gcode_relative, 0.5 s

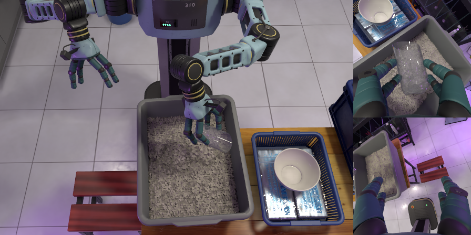R 443 -272 1130, 53 17 -83, -22 -92 -33, 112, tips 19 -66 131, 19 66 131, -19 66 131, -19 -66 131. L 603 68 1085, 41 28 -87, 78 -60 17, 50, tips 19 29 131, 19 -37 131, -19 -29 131, -19 39 131. Camera 1027 -25 1921, -50 1 -87, 1 100 0

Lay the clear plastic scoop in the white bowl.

T1 G91 G1 X0.0 Y0.0 Z0.0 A0.0 B0.0 C0.0 S111.3
T2 G91 G1 X19.0 Y108.1 Z-1.3 A-3.7 B1.9 C0.1 S35.0
